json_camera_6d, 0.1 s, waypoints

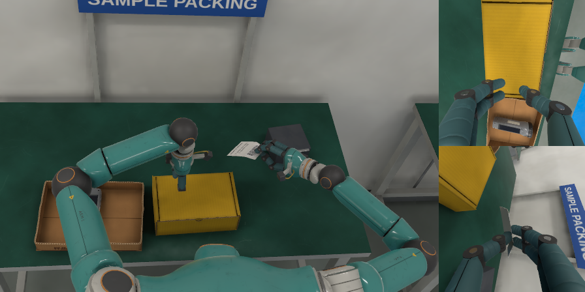R 126 16 1619, -78 -31 55, -10 -80 -59, 0, tips 0 -7 144, 12 5 146, -12 6 146. L -113 98 1552, -10 56 82, 12 82 -55, 23, tips 0 21 145, 12 -19 146, -12 -19 146. Base. Camera 2250, 11 -61 -79
{"right": {"position": [0.126, 0.016, 1.619], "rotation": [-0.621, 0.516, -0.590, -0.102, -0.800, -0.591], "gripper": 0.000, "thumb": [0.000, -0.007, 0.144], "index": [0.012, 0.005, 0.146], "middle": [-0.012, 0.006, 0.146]}, "left": {"position": [-0.113, 0.098, 1.552], "rotation": [0.988, -0.045, 0.149, 0.121, 0.824, -0.553], "gripper": 0.023, "thumb": [0.000, 0.021, 0.145], "index": [0.012, -0.019, 0.146], "middle": [-0.012, -0.019, 0.146]}, "base": [0.000, 0.000, 0.000]}

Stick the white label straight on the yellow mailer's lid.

{"right": {"position": [0.076, 0.036, 1.596], "rotation": [-0.370, 0.651, -0.663, -0.121, -0.741, -0.660], "gripper": 0.000, "thumb": [0.000, 0.000, 0.141], "index": [0.012, -0.001, 0.143], "middle": [-0.012, 0.000, 0.143]}, "left": {"position": [-0.112, 0.098, 1.552], "rotation": [0.988, -0.045, 0.149, 0.121, 0.824, -0.553], "gripper": 0.023, "thumb": [0.000, 0.021, 0.145], "index": [0.012, -0.020, 0.146], "middle": [-0.012, -0.019, 0.146]}, "base": [0.000, 0.000, 0.000]}
